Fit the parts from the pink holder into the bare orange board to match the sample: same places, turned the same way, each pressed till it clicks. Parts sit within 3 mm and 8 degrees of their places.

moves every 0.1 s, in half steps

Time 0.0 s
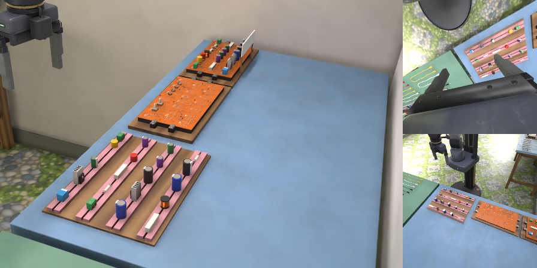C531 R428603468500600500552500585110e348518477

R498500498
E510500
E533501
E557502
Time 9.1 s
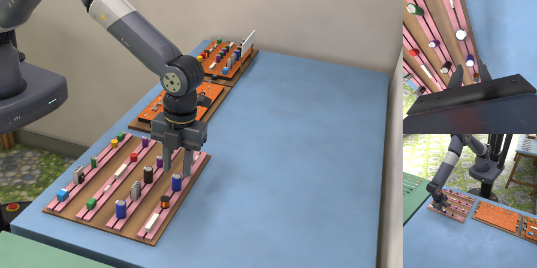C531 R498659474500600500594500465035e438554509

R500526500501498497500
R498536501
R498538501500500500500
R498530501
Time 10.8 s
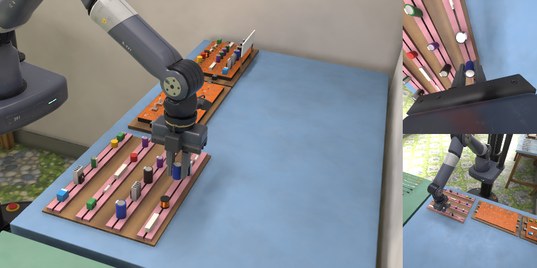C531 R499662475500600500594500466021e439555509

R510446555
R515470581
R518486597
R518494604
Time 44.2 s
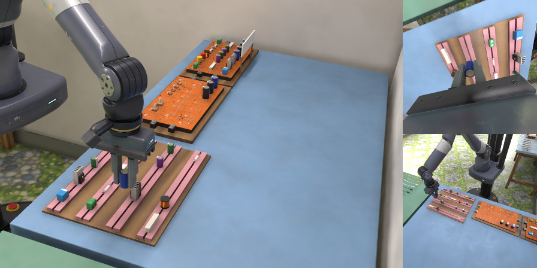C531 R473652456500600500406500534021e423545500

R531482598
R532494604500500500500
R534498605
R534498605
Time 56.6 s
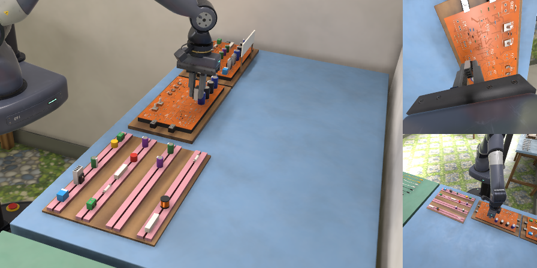C531 R509658563499600499406500534015e443548555

R498528501
R497516499
hold
hold
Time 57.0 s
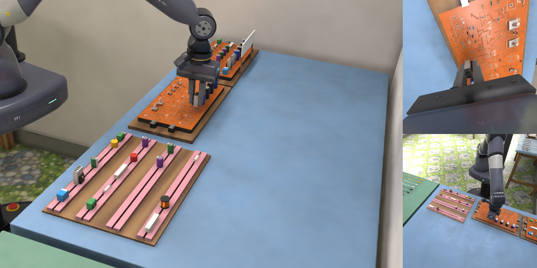C531 R509662563500600500406500534015e445550555

hold
hold
R499502498
R499506498
R497508499
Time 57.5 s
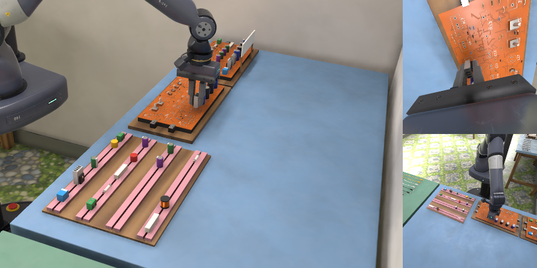C531 R509663563500600500406500534015e445550555

R497508499
R497508499
R497506499
R497508499
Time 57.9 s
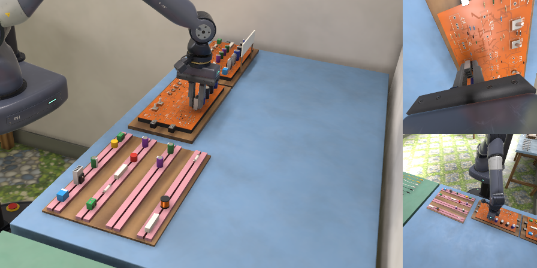C531 R509665563500600500406500534015e446551555

R497512499
R496516500
R496520500
R497518499500500500500
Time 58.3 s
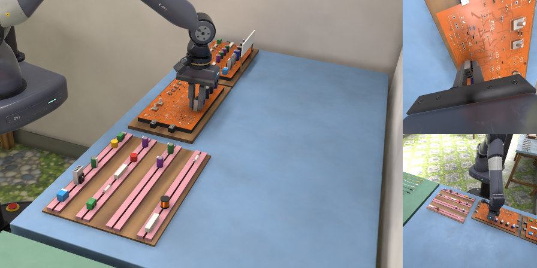C531 R509666563500600500406500534015e446552555

R497516499
hold
hold
R496508500
R496502500
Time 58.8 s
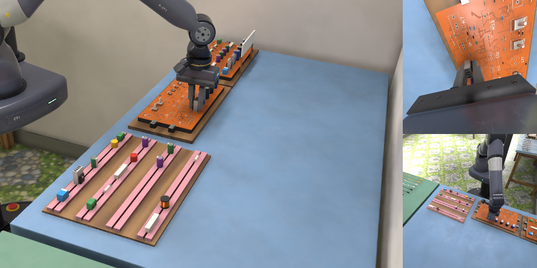C531 R509666563500600500406500534015e446552555

R497498499
R497496499
hold
hold
R497496499500500500513
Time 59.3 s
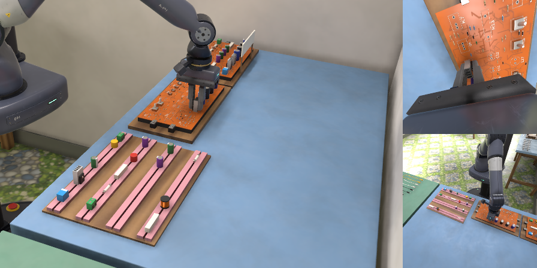C531 R509666563500600500406500534015e446552555

hold
hold
hold
R498498501
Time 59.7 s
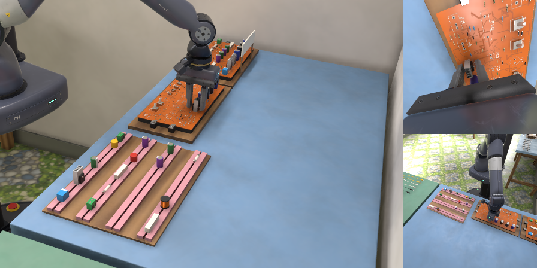C531 R509666563500600500406500534028e446552555

hold
hold
hold
R497482499
R496462495
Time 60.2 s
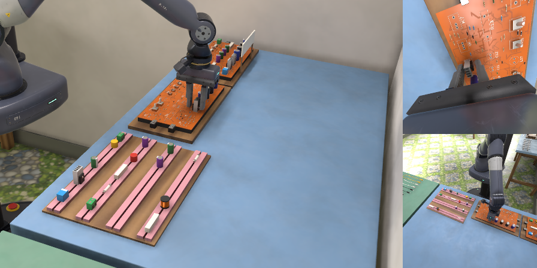C531 R509664563500600500406500534028e445551555

R486446484
R474442468
R457458445
R443478427
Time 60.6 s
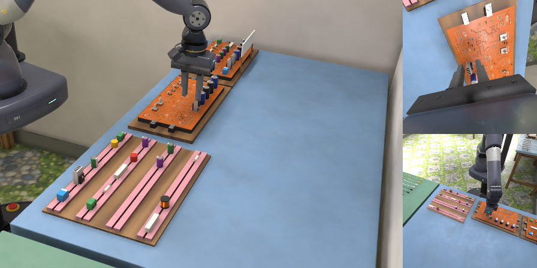C531 R504654556500600500406500534028e438542551

R437492419
R436496417
R436498417
R434498418
